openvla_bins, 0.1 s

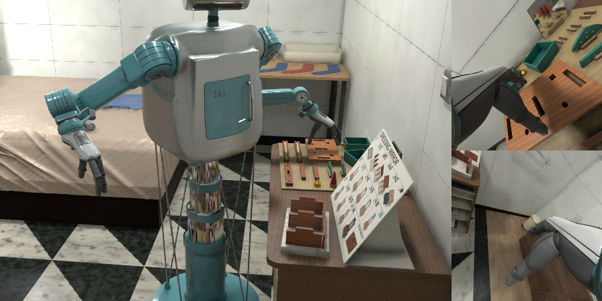R -356 82 1365, -1 92 38, 65 30 -70, 96, tips 15 -12 123, 21 106 124, 4 106 125. L 409 -34 2150, 1 93 37, -100 -2 7, 96, tips 15 13 123, 21 -105 125, 4 -106 125. Base. Camera 832, 1 -93 -38

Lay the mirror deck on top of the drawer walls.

128 128 128 128 128 128 255 128 128 128 128 128 128 128 128 128 128 128 128 128 128 128 255 128 128 128 128 128 128 128 128 128 128 128 128
